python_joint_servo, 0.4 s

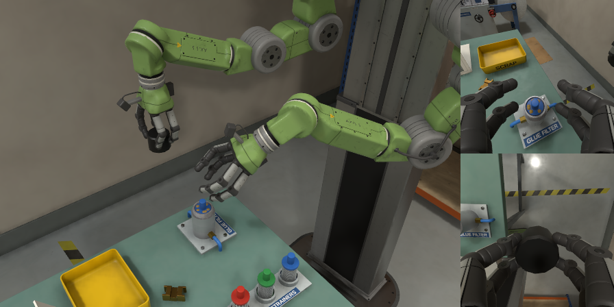R joints 15 -21 91 43 121 147 -161, 473 -304 1033, 0 0 -100, -7 -100 0, 39, tips 19 -28 146, 18 28 146, -18 27 146, -18 -28 146. L joints -38 -28 47 95 14 -71 116, 490 -99 1024, 68 -43 -60, -53 -85 0, 54, tips 18 35 147, 18 -35 146, -18 -35 146, -18 35 146. Torso joints 795. Base. Camera 957 464 1679, -54 -57 -62, -72 69 0
right.servo_j([0.262, -0.375, 1.597, 0.743, 2.104, 2.565, -2.803])
right.gripper.move(0.039)
right.move_thumb(0.019, -0.028, 0.146)
right.move_index(0.018, 0.028, 0.146)
right.move_middle(-0.018, 0.027, 0.146)
right.move_ring(-0.018, -0.028, 0.146)
left.servo_j([-0.667, -0.491, 0.822, 1.651, 0.246, -1.240, 2.022])
left.gripper.move(0.054)
left.move_thumb(0.018, 0.035, 0.147)
left.move_index(0.018, -0.035, 0.146)
left.move_middle(-0.018, -0.035, 0.146)
left.move_ring(-0.018, 0.035, 0.146)
torso.move(0.795)
base.move(0.000, 0.000, 0.000)

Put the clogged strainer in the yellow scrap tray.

right.servo_j([0.264, -0.379, 1.598, 0.746, 2.106, 2.565, -2.805])
right.gripper.move(0.024)
right.move_thumb(0.018, -0.004, 0.137)
right.move_index(0.020, -0.008, 0.130)
right.move_middle(-0.016, -0.009, 0.130)
right.move_ring(-0.016, 0.008, 0.130)
left.servo_j([-0.658, -0.463, 0.805, 1.618, 0.246, -1.208, 2.003])
